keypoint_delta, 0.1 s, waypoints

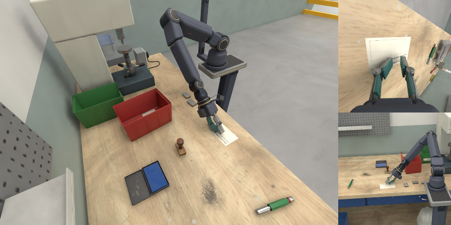R 183 577 441, 41 74 -53, 46 -67 -58, 28. Camera 596, -5 71 70, 100 7 0

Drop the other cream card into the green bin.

R536499481501499500497505505
